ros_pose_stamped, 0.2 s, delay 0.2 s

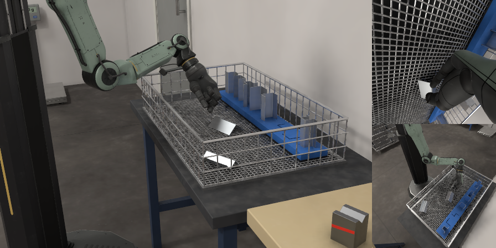R 487 231 79, 34 -85 -41, 49 53 -69, 5, tips 20 39 148, 21 72 150, 8 53 89, -13 49 79. Base. Camera 709 -1371 644, -17 92 -36, 98 17 -4
pose: {position: {x: 0.4866, y: 0.2314, z: 0.0794}, orientation: {x: 0.136, y: 0.828, z: -0.465, w: 0.283}}
gripper: {position: 0.0045}
thumb: {thumb_x: 0.0195, thumb_y: 0.0389, thumb_z: 0.1483}
index: {index_x: 0.0212, index_y: 0.0724, index_z: 0.1501}
middle: {middle_x: 0.0080, middle_y: 0.0526, middle_z: 0.0890}
ring: {ring_x: -0.0134, ring_y: 0.0486, ring_z: 0.0792}
base: {forward: 0.0000, left: 0.0000, turn_left: 0.000}

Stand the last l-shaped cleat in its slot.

pose: {position: {x: 0.4851, y: 0.2320, z: 0.0657}, orientation: {x: 0.132, y: 0.826, z: -0.471, w: 0.281}}
gripper: {position: 0.0048}
thumb: {thumb_x: 0.0194, thumb_y: 0.0393, thumb_z: 0.1482}
index: {index_x: 0.0208, index_y: 0.0734, index_z: 0.1506}
middle: {middle_x: 0.0080, middle_y: 0.0525, middle_z: 0.0904}
ring: {ring_x: -0.0134, ring_y: 0.0486, ring_z: 0.0805}
base: {forward: 0.0002, left: 0.0000, turn_left: 0.000}
